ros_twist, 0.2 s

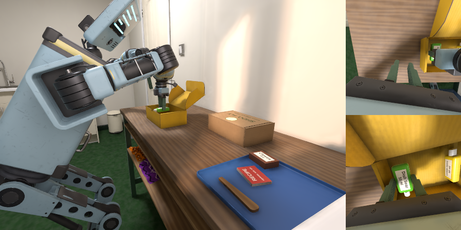R 492 111 67, -1 -1 -100, 1 -100 1, 42. L 475 254 180, 18 0 -98, -24 -97 -4, 24. Base. Camera 111 -840 297, 41 87 -26, 90 -43 -3

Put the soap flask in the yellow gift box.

right_twist: {linear: {x: -0.001, y: 0.003, z: -0.128}, angular: {x: 0.00, y: 0.00, z: 0.00}}
right_gripper: {position: 0.039}
left_twist: {linear: {x: 0.000, y: 0.000, z: 0.000}, angular: {x: 0.00, y: 0.00, z: 0.00}}
left_gripper: {position: 0.024}
cmd_vel: {linear: {x: 0.000, y: 0.000}, angular: {z: 0.00}}
